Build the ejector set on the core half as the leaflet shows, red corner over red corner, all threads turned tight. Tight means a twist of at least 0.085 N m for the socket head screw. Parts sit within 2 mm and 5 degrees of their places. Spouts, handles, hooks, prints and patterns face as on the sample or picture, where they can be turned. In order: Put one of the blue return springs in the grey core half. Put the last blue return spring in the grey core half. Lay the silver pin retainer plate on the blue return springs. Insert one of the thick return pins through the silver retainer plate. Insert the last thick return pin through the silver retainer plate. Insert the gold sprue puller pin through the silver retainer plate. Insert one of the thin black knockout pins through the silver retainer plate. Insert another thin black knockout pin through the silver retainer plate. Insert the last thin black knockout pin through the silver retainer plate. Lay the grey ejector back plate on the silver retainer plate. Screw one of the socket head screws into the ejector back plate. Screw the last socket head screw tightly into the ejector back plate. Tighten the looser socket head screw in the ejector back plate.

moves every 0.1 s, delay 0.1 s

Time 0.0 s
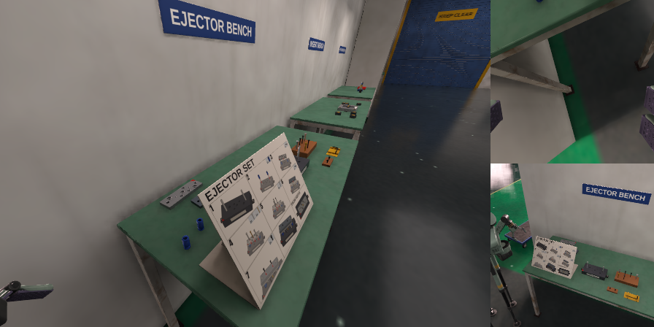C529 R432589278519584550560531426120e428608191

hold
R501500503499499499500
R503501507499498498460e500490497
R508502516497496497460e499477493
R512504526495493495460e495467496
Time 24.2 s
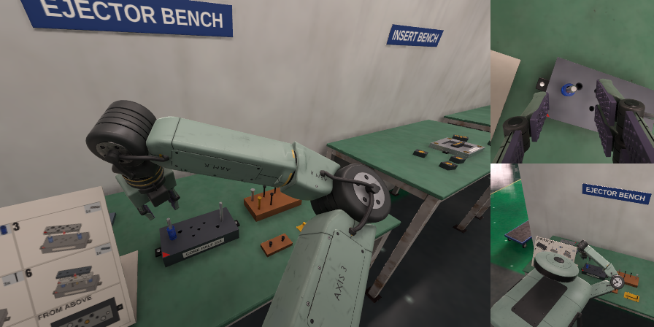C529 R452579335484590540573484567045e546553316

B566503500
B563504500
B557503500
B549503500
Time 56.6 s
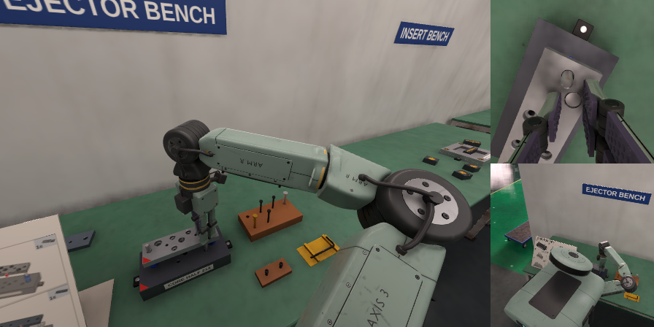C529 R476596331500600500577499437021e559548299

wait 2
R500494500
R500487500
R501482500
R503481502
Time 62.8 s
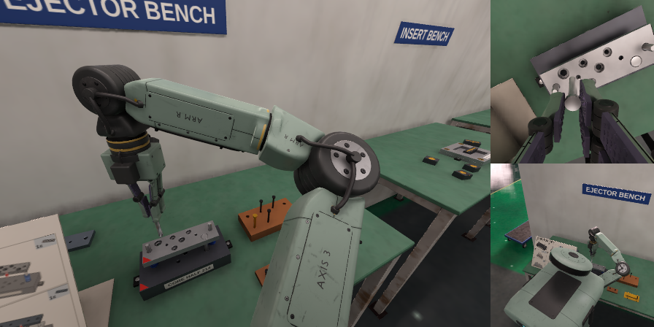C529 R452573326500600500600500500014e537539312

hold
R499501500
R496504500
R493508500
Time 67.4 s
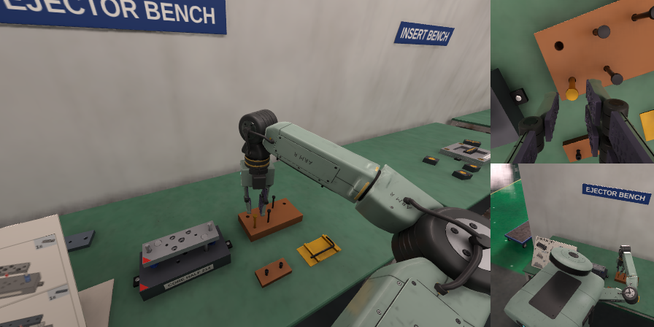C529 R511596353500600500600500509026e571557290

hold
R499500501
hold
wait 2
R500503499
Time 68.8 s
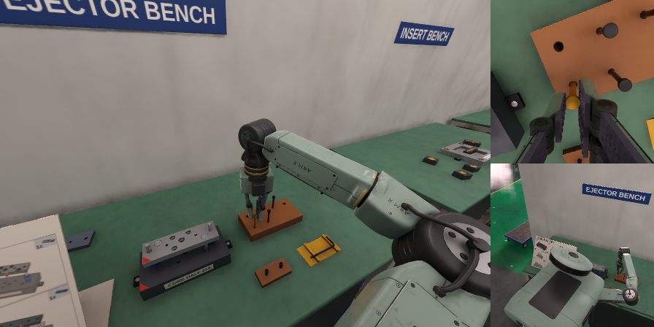C529 R510601353500600500600500509012e572560290

R500501500500500500497
R500501500500500500497
R500501500500500500497
R500501500500500500497
R500501500500500500497
R500501500500500500497
R500501500499500500497
R500501500499500500497
R500501500500500500497
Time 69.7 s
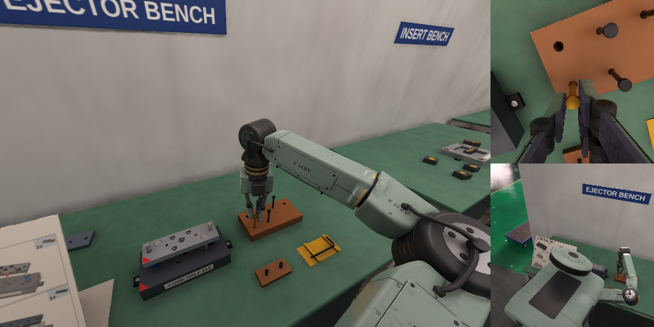C529 R510601353500600500600500509012e572560290

R500497500500500500497
R500490500500500500497
R500478500500500500497
R500465500
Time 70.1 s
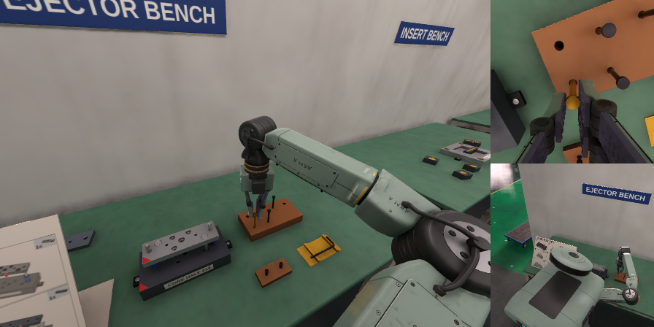C529 R510599353500600500600500509011e572559289

R496457498500500500497
R490454495500499500497
R480461489
R468469482500498500500
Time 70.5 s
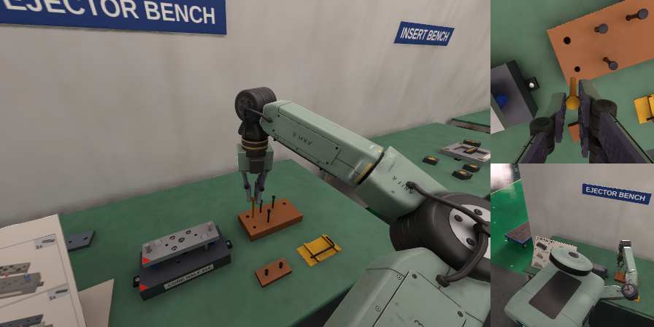C529 R506580350500600500600500510011e567549290

R458479477500497500500
R452485474500497500500
R449491472500497500500
R449496472499497500500
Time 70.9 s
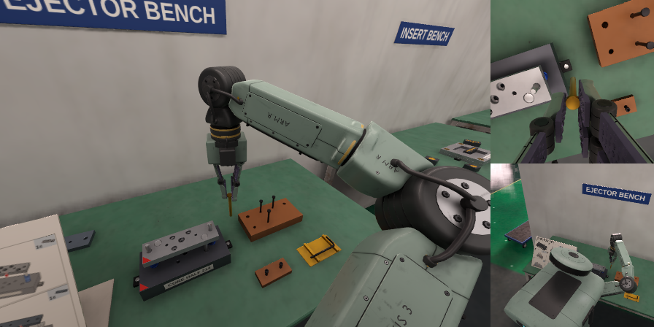C529 R490573342500600500599500513011e561543292

R450499472499497501500e478490516
R454501475e478502524
R463501480500499501500e481505522
R474501486500499500500
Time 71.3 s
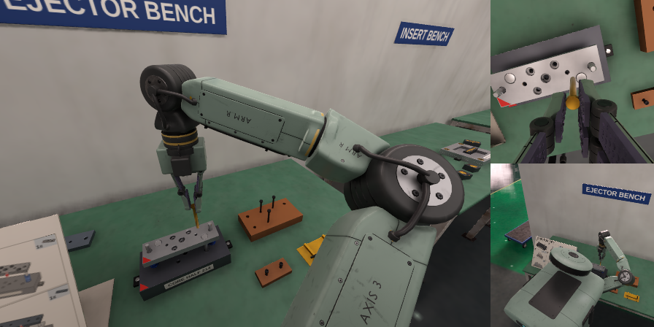C529 R469572330500600500599500517011e550539301

R485501491500499500500
R494501496
R499500500
R500500501499500501497
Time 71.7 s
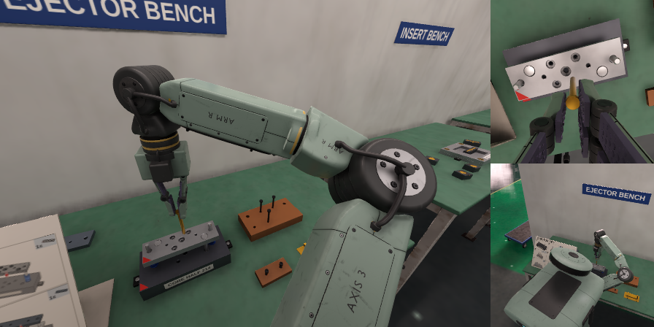C529 R465573328500600500598500518011e548538303

R500500500499500500497
R500500500500500500500
R500500500501500500497
R500500500500500500497
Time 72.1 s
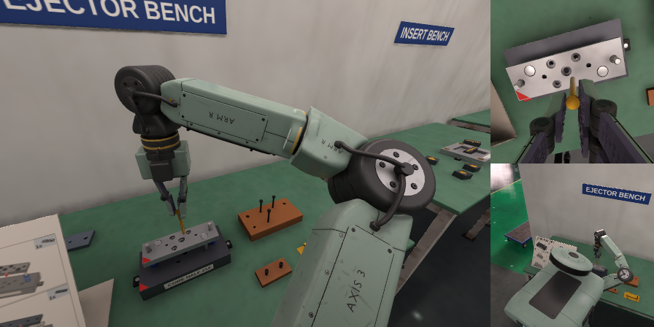C529 R465573328500600500598500518011e548538303

hold
R500500501500500500497
R500500500500500500497
R497503501500500500497
R494508501500500500497
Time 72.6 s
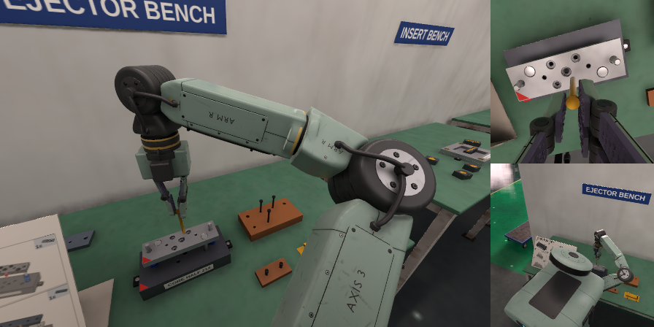C529 R465573328500600500598500518011e547538303

R493513502
R494515501
R497516501
R499516500
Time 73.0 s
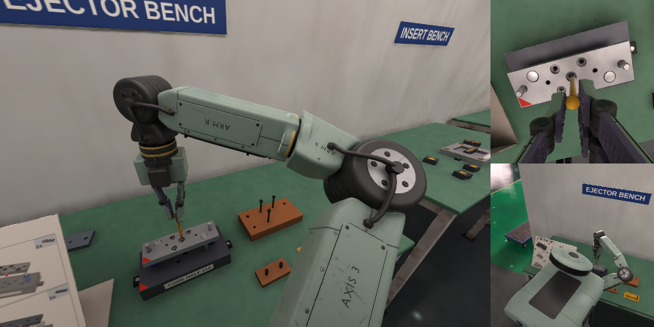C529 R462578329500600500598500518011e547540305

R500518500
R500522500
R500523500
R500523500
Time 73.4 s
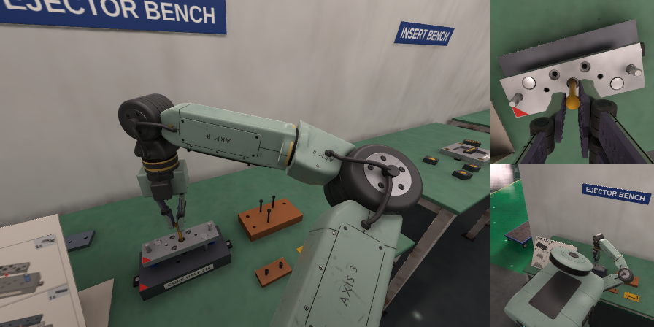C529 R462585329500600500598500518012e548542306

R500520500
R500517500
R500512500
R500509500500500500510
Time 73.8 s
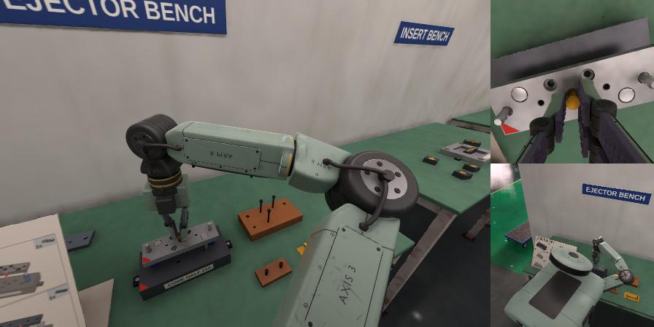C529 R462594329500600500598500518012e549545307

R500505501500500500507
hold
hold
hold
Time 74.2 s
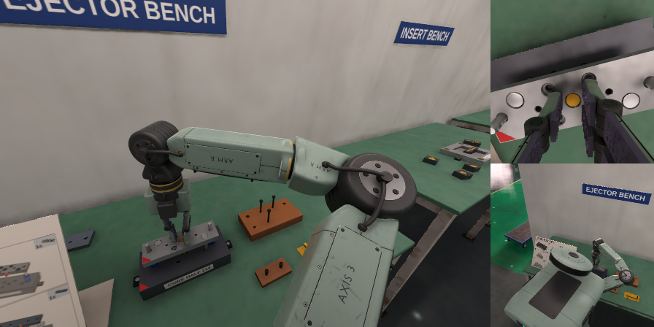C529 R462596329500600500598500518019e549546307

hold
hold
R500493500
R500487500
R501482500
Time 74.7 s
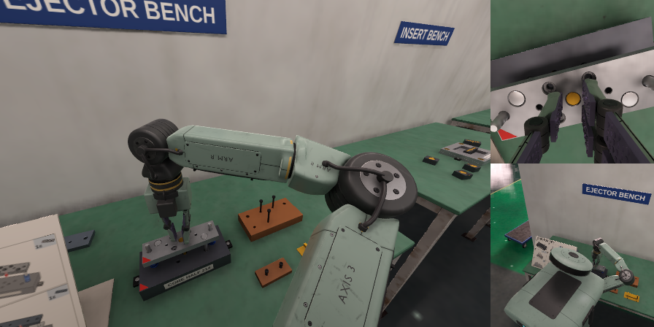C529 R462594329500600500598500518019e549546307

R504482501
R511486505
R520492510500500500505
R532498516
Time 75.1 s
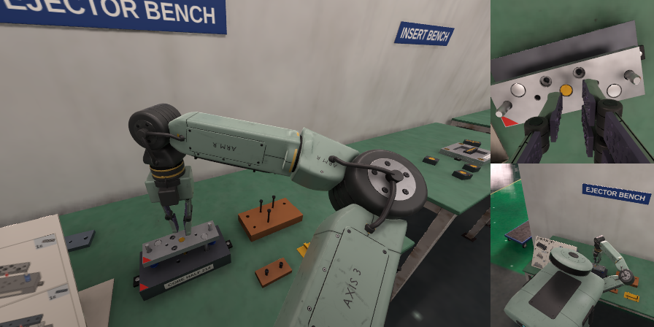C529 R467588331500600500598500518019e551544304

R542500521
R549502525e527519485
R552503526
R553504527
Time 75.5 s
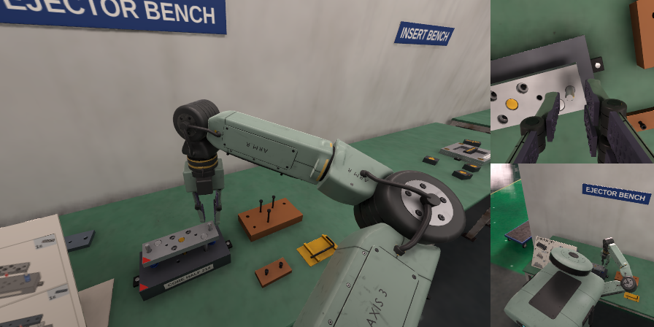C529 R485588340499600500598501518024e562551298

R553504526
R552507526e517506481
R552510526e515499478
R548512524501500499500
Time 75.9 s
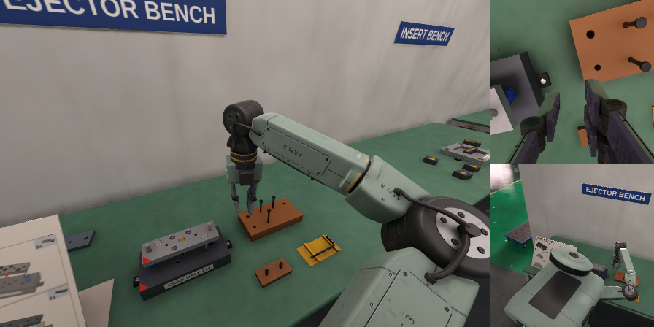C529 R507591351499600499598501518024e569555290

R542513521
R531512516
R522509511
R510504505
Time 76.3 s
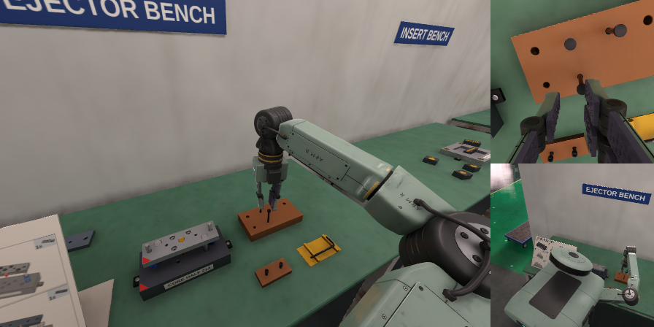C529 R521596358500600500598500518024e573558287

hold
hold
hold
R499503500
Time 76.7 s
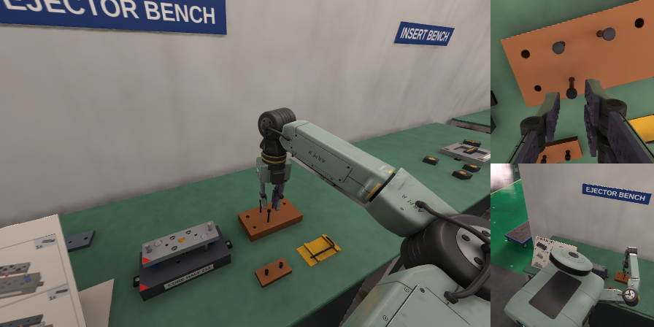C529 R522596358500600500598500518024e573558287

R499506500
R499511500
R499513500500500500484
R499511500
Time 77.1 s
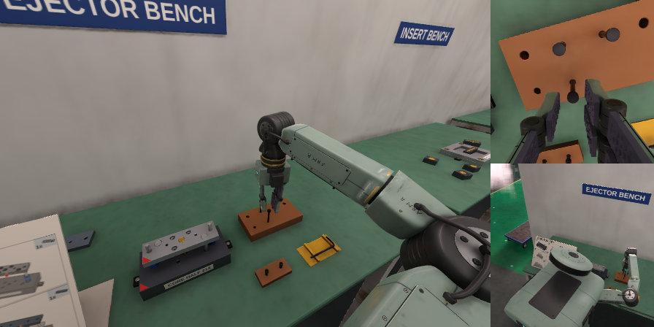C529 R522600358500600500598500518024e573560287

R499506500
hold
hold
hold
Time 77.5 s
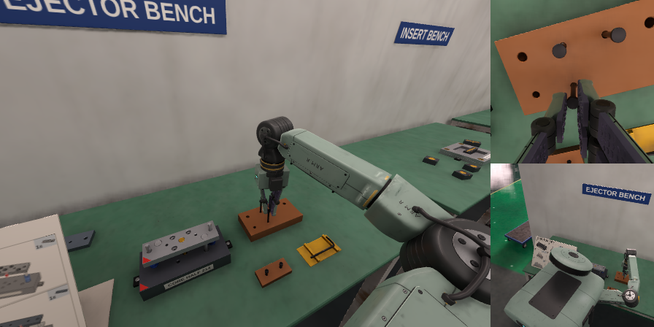C529 R521601358500600500598500518010e574561287

R500492500
R500481500500500500497
R500467500
R498458499
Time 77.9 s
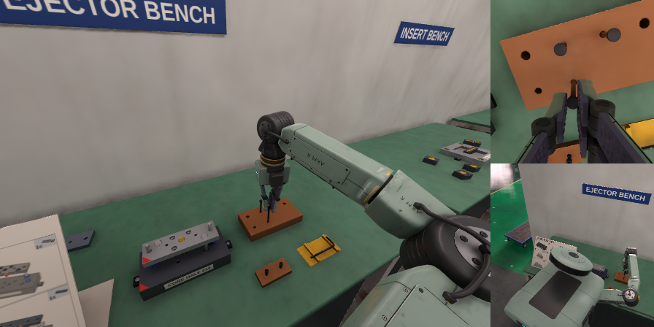C529 R521595358500600500598500518009e572557287

R491455496
R483459491
R471468484
R460477479
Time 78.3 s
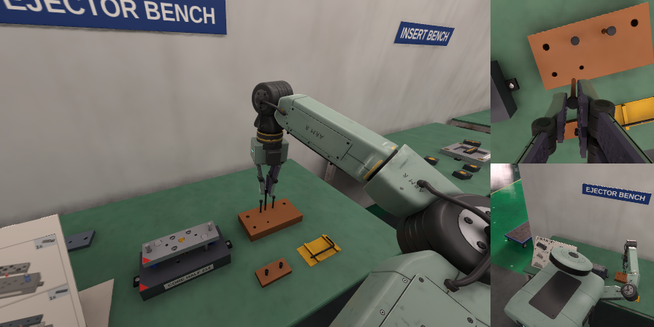C529 R514578355500600500598500518009e567548288

R454485475
R451489473
R448492471
R447495471
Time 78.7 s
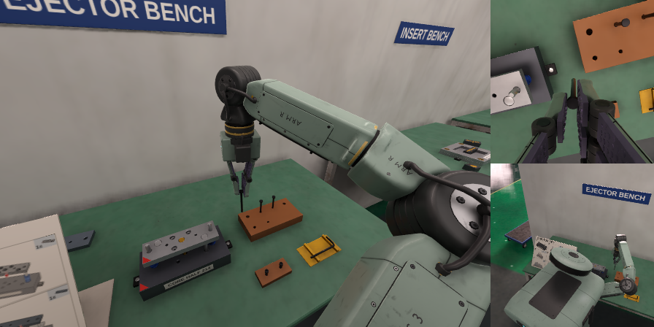C529 R495573344501600501598499518009e561541290

R448499472e481495519
R447501472e479501525
R451501474e478500524
R455501476e476502525
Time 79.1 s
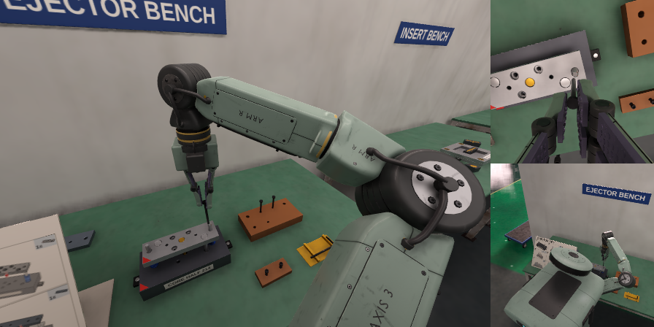C529 R473572332501600501598499518009e553538299

R466500481e480504521
R477501487e486501513
R488500494e493498505
Re498499501
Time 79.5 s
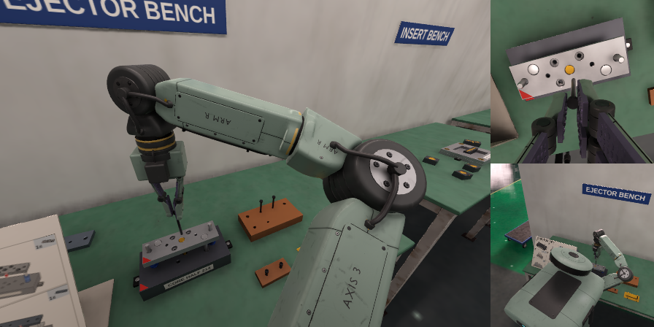C529 R463573326500600500598499518009e546539305

hold
hold
R500500500
hold
R498503498
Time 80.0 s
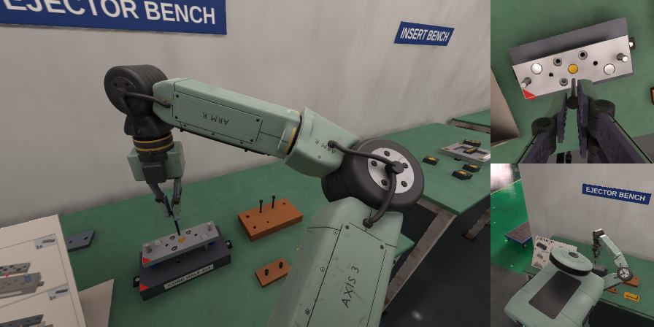C529 R463573326500600500598500518009e546539305

R495507494
R493511491
R492513491e499506505
R494514493e499513510
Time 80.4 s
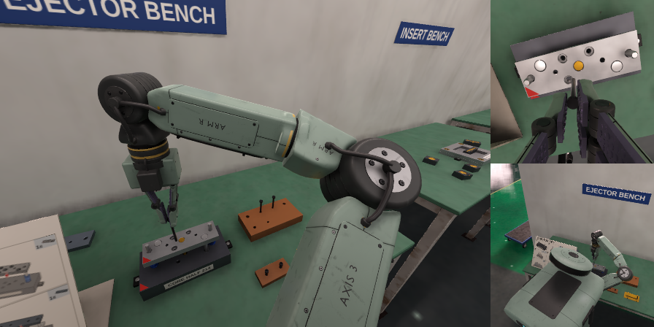C529 R460576324500600500598500518009e545539306

R497514496e500517512
R499516499e502516510
R500519500
R501522500
